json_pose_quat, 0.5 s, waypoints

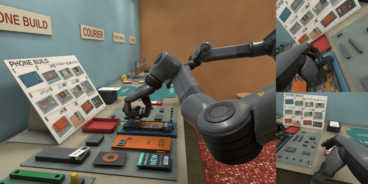R 455 -327 910, 4 52 -85, 100 -8 0, 96, tips 17 -13 122, 29 106 123, 6 107 125, -18 107 121. L 590 -19 837, 0 0 -100, -97 -24 0, 4, tips 17 -32 108, 25 -60 109, 6 -44 75, -13 -40 67. Base. Camera 404 633 1083, 26 -94 -21, -97 -26 -3
{"right": {"position": [0.455, -0.327, 0.910], "rotation": [0.185, -0.706, -0.653, -0.201], "gripper": 0.096, "thumb": [0.017, -0.013, 0.122], "index": [0.029, 0.106, 0.123], "middle": [0.006, 0.107, 0.125], "ring": [-0.018, 0.107, 0.121]}, "left": {"position": [0.590, -0.019, 0.837], "rotation": [0.001, 0.787, -0.617, -0.002], "gripper": 0.004, "thumb": [0.017, -0.032, 0.108], "index": [0.025, -0.060, 0.109], "middle": [0.006, -0.044, 0.075], "ring": [-0.013, -0.040, 0.067]}, "base": [0.000, 0.000, 0.000]}

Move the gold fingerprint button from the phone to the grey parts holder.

{"right": {"position": [0.455, -0.326, 0.910], "index": [0.029, 0.106, 0.124]}, "left": {"position": [0.590, -0.018, 0.829], "rotation": [0.001, 0.784, -0.620, -0.001]}}
